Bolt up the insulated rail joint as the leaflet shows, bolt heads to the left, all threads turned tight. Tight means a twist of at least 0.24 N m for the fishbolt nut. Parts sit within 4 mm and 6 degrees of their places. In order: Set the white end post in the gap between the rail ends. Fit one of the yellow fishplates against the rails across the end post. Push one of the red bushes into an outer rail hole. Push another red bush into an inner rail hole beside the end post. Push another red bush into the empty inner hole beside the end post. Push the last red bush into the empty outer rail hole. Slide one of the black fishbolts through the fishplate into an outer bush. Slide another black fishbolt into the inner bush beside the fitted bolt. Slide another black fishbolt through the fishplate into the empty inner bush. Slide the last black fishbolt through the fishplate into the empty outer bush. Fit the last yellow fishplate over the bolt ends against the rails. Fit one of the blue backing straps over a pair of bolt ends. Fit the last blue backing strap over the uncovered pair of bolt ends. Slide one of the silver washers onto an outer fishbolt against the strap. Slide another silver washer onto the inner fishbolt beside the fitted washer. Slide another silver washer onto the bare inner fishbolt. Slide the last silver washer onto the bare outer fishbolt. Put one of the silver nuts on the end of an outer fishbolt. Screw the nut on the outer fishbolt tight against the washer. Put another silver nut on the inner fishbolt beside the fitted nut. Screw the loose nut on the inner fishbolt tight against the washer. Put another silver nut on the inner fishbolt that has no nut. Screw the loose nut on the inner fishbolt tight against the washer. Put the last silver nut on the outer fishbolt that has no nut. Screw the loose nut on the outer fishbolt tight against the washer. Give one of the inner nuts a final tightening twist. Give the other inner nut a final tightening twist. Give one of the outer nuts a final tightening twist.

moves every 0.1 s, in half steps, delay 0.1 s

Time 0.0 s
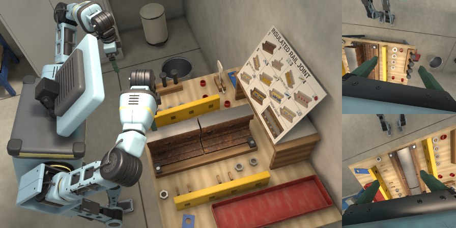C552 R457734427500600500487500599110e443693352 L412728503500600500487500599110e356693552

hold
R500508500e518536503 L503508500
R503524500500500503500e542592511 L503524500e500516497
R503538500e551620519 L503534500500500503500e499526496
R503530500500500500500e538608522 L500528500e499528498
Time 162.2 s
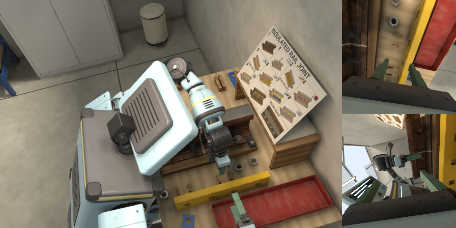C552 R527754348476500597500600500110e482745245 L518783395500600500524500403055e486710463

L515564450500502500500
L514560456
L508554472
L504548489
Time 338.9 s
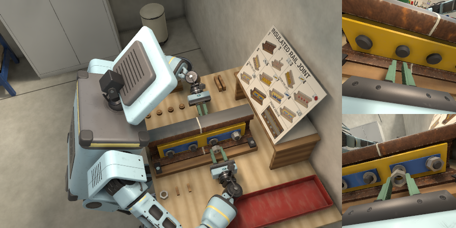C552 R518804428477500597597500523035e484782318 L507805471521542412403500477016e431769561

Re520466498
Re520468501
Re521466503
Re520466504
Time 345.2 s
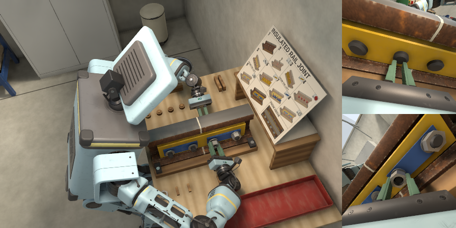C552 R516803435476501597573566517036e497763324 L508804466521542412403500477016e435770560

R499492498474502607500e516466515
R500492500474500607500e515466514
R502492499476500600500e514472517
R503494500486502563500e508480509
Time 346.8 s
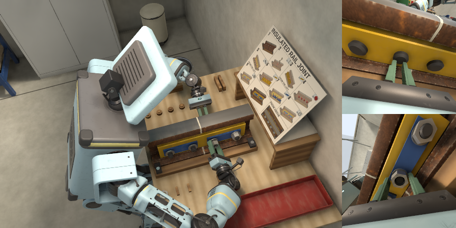C552 R516803435477501597569570516049e498762324 L508804465521542412403500477016e435769560

R502506499527500394500
R504502499527500394500e488528495
R504502499525500401480
R503500500516500436500
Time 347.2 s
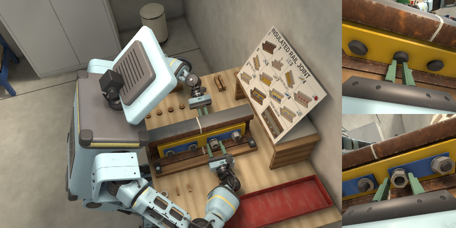C552 R516804435477500597597495523049e494769323 L508804465521542412403500477016e435769560

R500500497504500483500
R497500497490500540500
R495498497480500587500e514472504
R495498497474500607492
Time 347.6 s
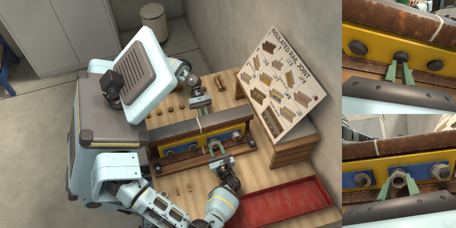C552 R516804435477500597597498523036e494770322 L508804466521542412403500477016e435769560

R495496497473500612500
R496496498473500612500e515468508
R496494498474500610500
R499494498474502610500e515466511
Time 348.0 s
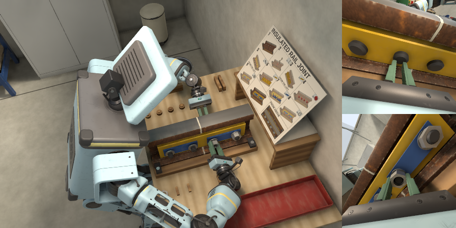C552 R516803435476501597567573516035e497764324 L508804466521542412403500477016e435769560

R499494498474502610500
R502494499474502610500e515466514
R502494499476502600507
R502496499486502563500
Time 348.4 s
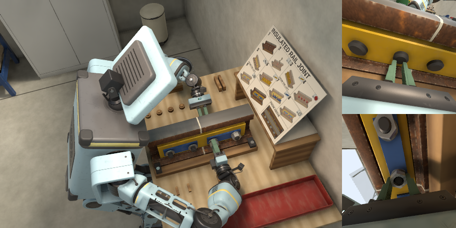C552 R516803435476501597492600497035e500756327 L508804465521542412403500477016e435769559

R502496499498500515513
R499498498510500460500e497510497
R499504498521500415500
R500506497525500395500e486532483
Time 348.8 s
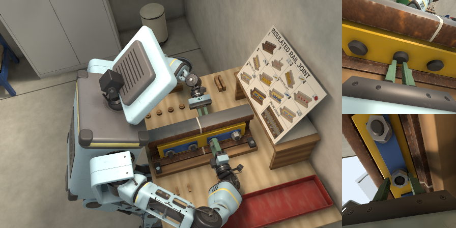C552 R516802436477501597496600498049e501755327 L508804465521542412403500477016e435769560

R502504496526500393500
R500504497527500391500e484530488
R500504497528500393500
R502504499527500394500e485530492
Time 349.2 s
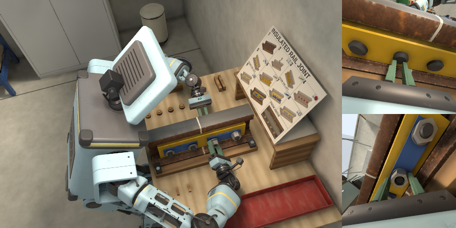C552 R516803435477500597569570516049e498762324 L508804465521542412403500477016e435769560

R503504500526500393500
R504500499527500391500e486528493
R503502497525500401480
R502502499517500437500
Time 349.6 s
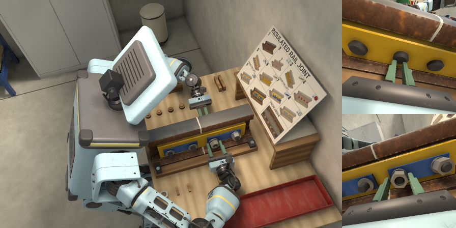C552 R516804435476500597597495524049e494769323 L508804465521542412403500477016e435769560

R502500499504500483500
R496500498490500540500
R494500500480500587500e514472504
R494498500474500607492
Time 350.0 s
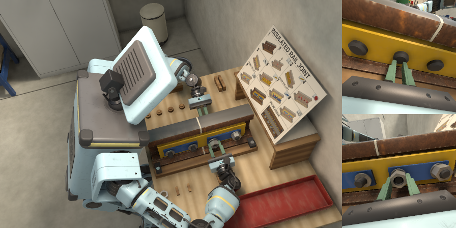C552 R516804436477500597597498523036e494770322 L508804466521542412403500477016e435769560

R494496500473500612500
R494496500473500612500e515466508
R496494498474500610500
R497494500474500610500
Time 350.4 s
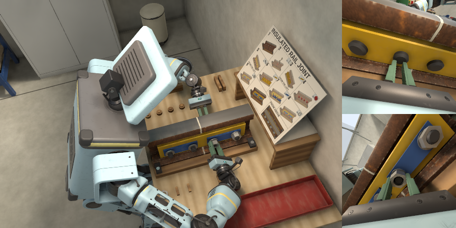C552 R516803435476500597567573516035e497764324 L508804466521542412403500477016e435769560

R498494501474500610500e516464512
R500494500473502612500
R501494502476502603500
R501496502484502564500
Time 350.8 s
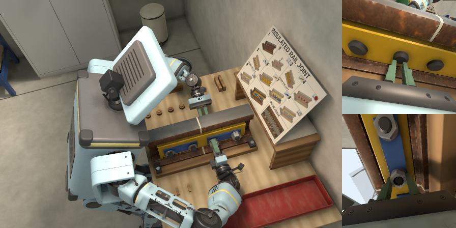C552 R516803435477501597492600497035e500757327 L508804465521542412403500477016e435769560

R501496502494500524500
hold
hold
R499500498500500500500
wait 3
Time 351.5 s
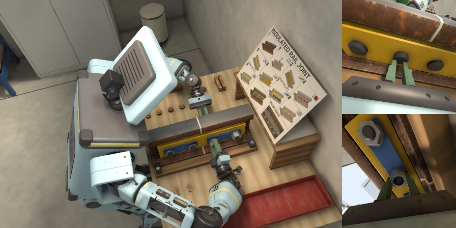C552 R516802436476501597473596493035e501755328 L508804465521542412403500477016e435769560

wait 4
R500500497500500500514
R500498500
R501498502502502493500
R502500499511502455500
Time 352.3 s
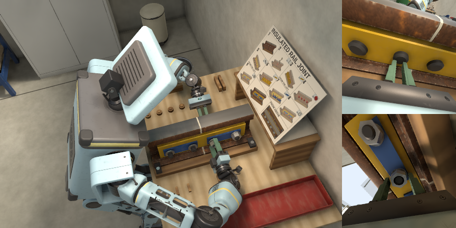C552 R516802436476501597474596493049e501755328 L508804465521542412403500477016e435769560

R500504497521500415500
R500504497525500395500e485528486
R500504497526500393500
R500504497526500393500
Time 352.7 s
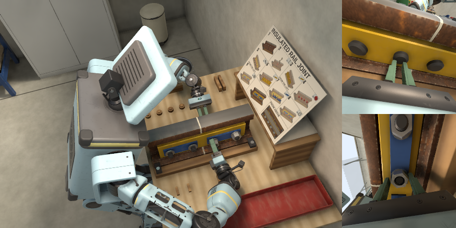C552 R516803436477500597536593508049e499760325 L508804465521542412403500477016e434769560

R502504499526500393500e485530489
R503502497528500393500
R502502499528500393500e486530493
R503504497526500393500
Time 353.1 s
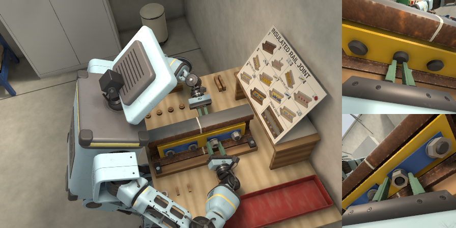C552 R516804436477500597591535522049e495766323 L508804465521542412403500477016e435769560

R503502500524500400480
R503502500517500437500
R502500499505500485500
R496498498489500542500e508482501
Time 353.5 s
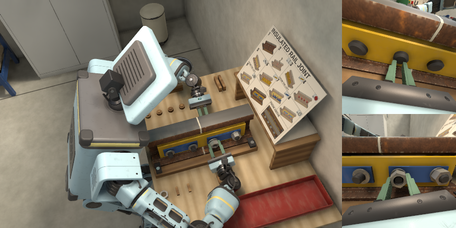C552 R517804436476500597594476523036e493772322 L508804466521542412403500477016e435769560

R496498498480500587500
R494496500476500606492e515466505
R496496498474500610500
R496494498474500610500
